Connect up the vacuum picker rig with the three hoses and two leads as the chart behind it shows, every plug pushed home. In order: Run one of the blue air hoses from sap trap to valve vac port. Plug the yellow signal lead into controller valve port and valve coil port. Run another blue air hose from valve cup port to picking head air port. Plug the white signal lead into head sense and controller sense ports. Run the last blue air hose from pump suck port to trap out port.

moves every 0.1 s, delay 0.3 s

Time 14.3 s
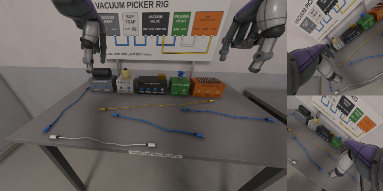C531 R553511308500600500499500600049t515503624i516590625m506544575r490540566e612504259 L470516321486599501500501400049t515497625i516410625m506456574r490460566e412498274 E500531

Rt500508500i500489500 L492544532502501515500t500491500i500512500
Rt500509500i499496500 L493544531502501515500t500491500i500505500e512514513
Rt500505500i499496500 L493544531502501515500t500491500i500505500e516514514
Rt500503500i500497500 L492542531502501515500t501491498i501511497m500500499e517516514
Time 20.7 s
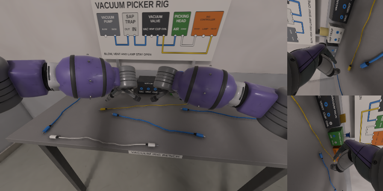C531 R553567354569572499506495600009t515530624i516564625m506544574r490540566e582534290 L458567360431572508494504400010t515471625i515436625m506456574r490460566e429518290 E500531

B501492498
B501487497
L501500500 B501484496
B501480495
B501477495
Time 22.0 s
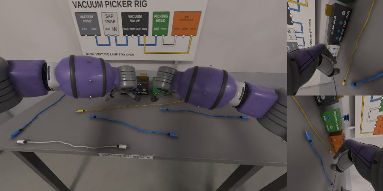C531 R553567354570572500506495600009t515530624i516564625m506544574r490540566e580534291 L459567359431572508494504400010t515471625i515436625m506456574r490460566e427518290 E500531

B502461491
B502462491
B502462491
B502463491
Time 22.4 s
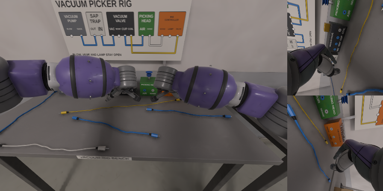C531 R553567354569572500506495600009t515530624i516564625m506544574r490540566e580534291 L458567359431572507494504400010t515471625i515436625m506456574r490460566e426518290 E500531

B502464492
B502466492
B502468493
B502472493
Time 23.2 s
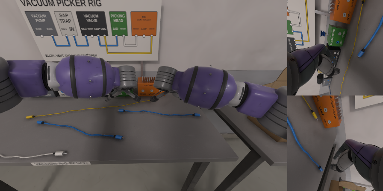C531 R552567354569572500506495600009t515530624i516564625m506544574r490540566e580534291 L458567359431572507494504400010t515471625i515436625m506456574r490460566e427518290 E500531

B501487497
B500491498
B500495499
hold
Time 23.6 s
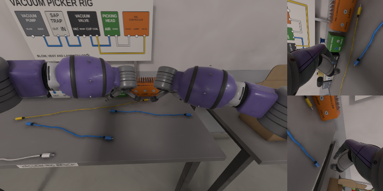C531 R553567354569572500506495600009t515530624i516564625m506544574r490540566e581534291 L458567359431572507494504400010t515471625i515436625m506456574r490460566e428518290 E500531

hold
hold
hold
hold
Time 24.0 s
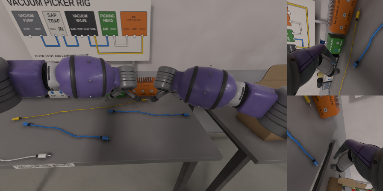C531 R553567354569572500506495600009t515530624i516564625m506544574r490540566e582534290 L458567359431572507494504400010t515471625i515436625m506456574r490460566e429518290 E500531

R501509500500500498500 L501509501500500502500
R503519499499500497500 L503519501500500503500
R504529499499501495500 L505529501500500505500
R504534500500501494500 L504533502501500506500
R502537500499500495500 L502537501501500505500e513518506
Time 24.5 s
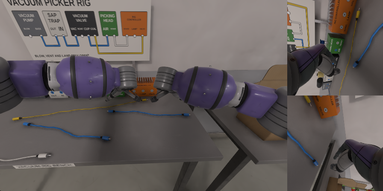C531 R553567354570572500506495600009t515530624i516564625m506544574r490540566e582535291 L458567360431572508494505400010t515471625i515436625m506456574r490460566e429518291 E500531

R500534500500500496500 L501535500500500504500
R499525500 L501525500
R499515500e498504500 L500514500
R500507500 L500507500
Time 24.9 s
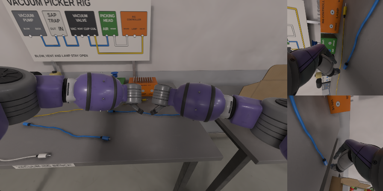C531 R554582354575566498506496600009t515530624i516564625m506544574r490540566e580542291 L460582360425566508494505400010t515471625i515436625m506456574r490460566e434526293 E500531

R501503500 L500504500
hold
hold
R500501500t502499500 Lt502500500
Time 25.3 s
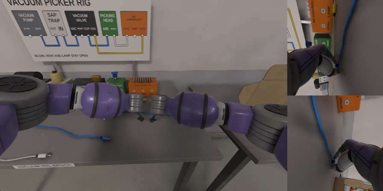C531 R554589354577564498506495600009t514530624i516564625m506544574r490540566e578545291 L460589360424564508494504400010t514471625i515436625m506456574r490460566e436530294 E500531

Lt503500500
Rt502501500i500499500 Lt503498500i500502500
R500501500t502503500i500498500 Lt502495499i500503499
Rt502508498i500494498m500500497r500500498 Lt503491498i501507498m500500497r500500498
Rt503512497i501490497r500500497 Lt503487497i502510497r500500497
Rm500500497 L500501500i501508498m500500497
Rt502505499i501497499m500500497r500500497 Lt502492498m500500497r500500497
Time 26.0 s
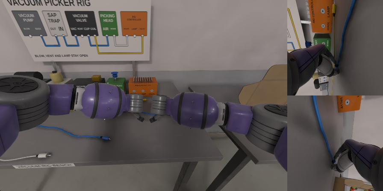C531 R554590354577564498506495600008t513530624i516563625m506544574r490540566e579545291 L460589360424564507494504400008t513470624i516437625m506456574r490460566e436530294 E500531

Rt502505499i501496499m500500497r500500497 Li501508498m500500497r500500497
Rt502507498i501495498m500500497 Lt502492498m500500497
Rt502508498i501493498m500500497r500500497 Lm500500497r500500497
Rm500500497
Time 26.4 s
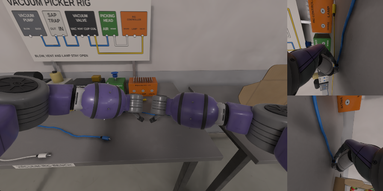C531 R554590354577564498506495600002t514535623i516560624m506544570r490540562e579545291 L460590360424564508494504400002t514465623i516440624m506456570r490460562e436530294 E500531

Rm500500497r500501497 Lt502491497i501509497m500500497r500499497
R500499500t502510497i501490497m500500497 L500499500t502489496i502511496m500500497
R500491500499499500500t503516495i502485495 L500491500500501500500t503483494i503517494m500500497
R499479500500496500500t503513496i502487496m500501498r500501499 L500479499500504500500t502486495i502515495m500499498r500499499
R498468499500491500500t501508498i501493498 L502468497500509500500t502492498i501509498m500499498
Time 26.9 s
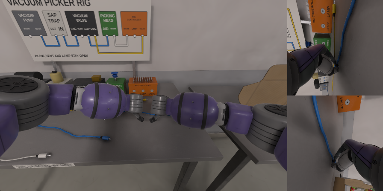C531 R554590354577564498506495600002t514535623i516560624m506544566r490541558e579545291 L460590360424564508494504400001t514464624i516440625m507456567r490460558e436530294 E500531

R497463498500485500500t501506498i501494498m500501499r500501499 L503463496500515500500t502494498i501506498r500499499e477474490
R497467498500482500500r499501499 L503466496500518500500i501507498r500499499e475474488
R497473498500482500500t501507498i501493498 L503473496500518500500t501492498i501508497
R497477498500482500500 L503478497500518500500t501489497i501510497
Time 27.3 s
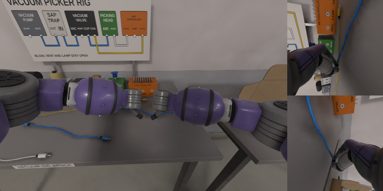C531 R554584354577564502502496600001t514536623i516559624m506545563r490542557e582541290 L460584360424564511489504401001t514464623i516441625m507455564r490458557e432525292 E500531

R497480498500482500500t501508498e521487487 L502480497500518500500t501492498i501507498
R498487499500487500500t501507498i501494498 L502486497500513499500
R498492500500492500500 L501492498500508499500t501493498
R499497500 L500498499500504500500
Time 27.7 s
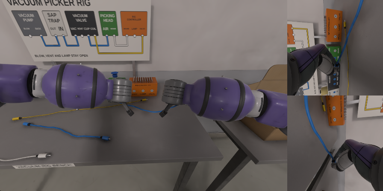C531 R552569354573564524472496596003t514535624i516559625m506545563r489543556e591535285 L462569359431564533460504408002t514465624i516441625m507455563r490457556e422517287 E500531

L500499500
hold
R500500500500499500500
hold
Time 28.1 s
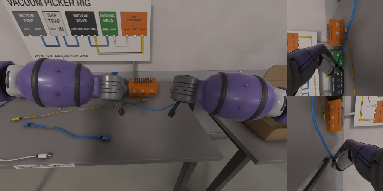C531 R551565354569564534459496591002t514535624i516560625m506545563r489543556e596532283 L463565358436564543448505415002t514465624i516440625m507455563r490457556e416515284 E500531

hold
hold
hold
hold
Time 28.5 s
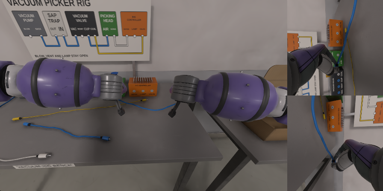C531 R551565354569564535458496591002t514535624i516560625m506545563r489543556e596532282 L463565358436564543448505415002t514465624i516440625m507455563r490457556e416515284 E500531

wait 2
B500502500
B501505500
L499500500 B501508500
B501511501
B502514501
B502516501
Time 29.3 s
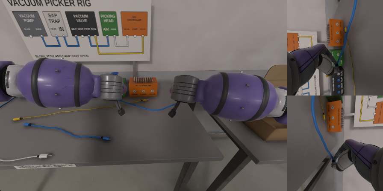C531 R551565354569564535458496591002t514535624i516560625m506545563r489543556e596532282 L463565358436564543448505415002t514465624i516440625m507455563r490457556e416515284 E500531

B502519501
Lt500493498 B503522501
B503525501
B503527501
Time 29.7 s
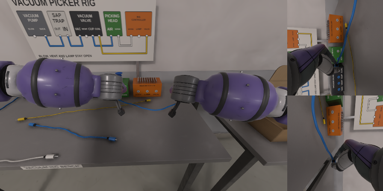C531 R551565354569564535458496591002t514535624i516560625m506545563r489543556e597532282 L463565358436564543448505415002t514465624i516440625m507455563r490457556e417515283 E500531

B504529501
B504532501
B504534501
B505535502
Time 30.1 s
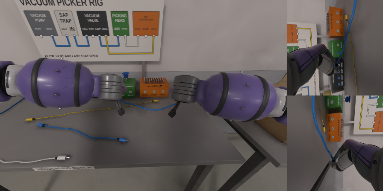C531 R551565354569564535458496591002t514535624i516560625m506545563r489543556e596532282 L463565358436564543448505415002t513465624i516440625m507455563r490457556e416515284 E500531

B505537502
B505538502
B505538502
B505538502
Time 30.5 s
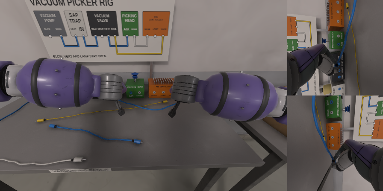C531 R551565354569564535458496591002t514535624i516560625m506545563r489543556e598532282 L463565358436564543448505415002t513465624i516440625m507455563r490457556e418515284 E500531

B505540501
B505540501
B505540502
B504539502
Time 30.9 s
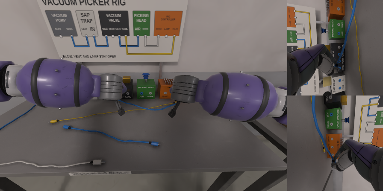C531 R551565354569564535458496591002t514535624i516560625m506545563r489543556e598532282 L463565358436564543448505415002t513465624i516440625m507455563r490457556e418515283 E500531

B504538502
B505538502
B505537502
B504535501
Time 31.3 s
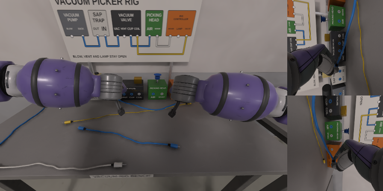C531 R551565354569564535458496591002t514535624i516560625m506545563r489543556e598532282 L463565358436564543448505415002t513465624i516440625m507455563r490457556e418515283 E500531

B504534501
B504531501
B504529501
B504528501
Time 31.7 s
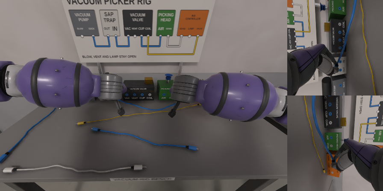C531 R551565354569564535458496591002t514535624i516560625m506545563r489543556e596532282 L463565358436564543448505415002t513465624i516440625m507455563r490457556e416515283 E500531

B503525501
B502522501
B502519501
B502517501
